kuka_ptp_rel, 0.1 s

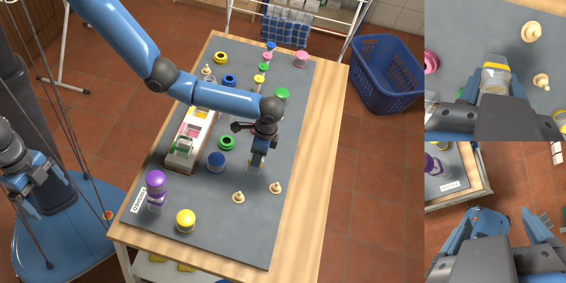R joints -29 -5 138 0 -114 0, 375 -54 1081, 28 16 -95, 48 -88 0, 94. L joints 37 32 60 0 -92 -1, 514 539 926, 0 0 -100, 58 -81 0, 49. Torso joints 802. Base. Camera 946 -81 1950, -44 42 -80, 62 78 7

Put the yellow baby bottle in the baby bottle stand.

R: PTP_REL {A1 -0.01, A2 -0.08, A3 0.10, A4 0.00, A5 0.01, A6 0.00}
L: PTP_REL {A1 0.24, A2 -0.98, A3 4.48, A4 0.00, A5 -3.47, A6 -0.25}
L: GRIP(40.9)
